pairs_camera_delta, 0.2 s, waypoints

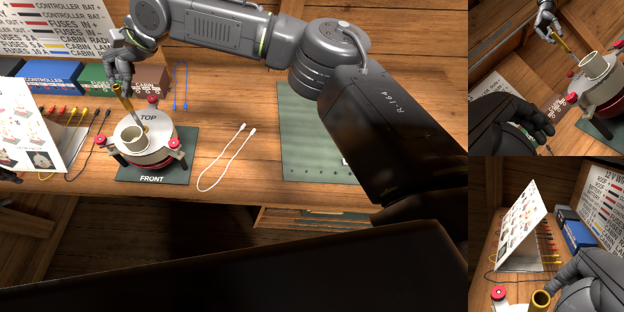R -261 -150 467, -24 79 57, -85 -45 27, 7, tips 14 24 105, 13 51 106, 5 37 56, -9 35 50, -18 34 45. L -477 73 433, 15 11 98, -33 94 -5, 32, tips 13 -17 105, 20 -62 105, 5 -61 105, -8 -34 56, -18 -33 50. Base. Camera 1444, 0 -50 -87

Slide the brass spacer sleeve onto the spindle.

R: position x=+1 y=+3 z=+6 grip=-7 thumb thumb_x=+1 thumb_y=+7 thumb_z=-1 index index_x=+1 index_y=-8 index_z=-2 middle middle_x=+0 middle_y=+0 middle_z=+0 ring ring_x=+0 ring_y=+0 ring_z=+0 little little_x=+0 little_y=+0 little_z=+0 | L: position x=+0 y=+0 z=+0 rotation rx=-0.1 ry=-0.1 rz=+0.5 grip=-1 thumb thumb_x=+0 thumb_y=+0 thumb_z=+0 index index_x=+0 index_y=-1 index_z=+0 little little_x=+0 little_y=+0 little_z=+0 | base forward=+0 left=+0 turn_left=+0.0
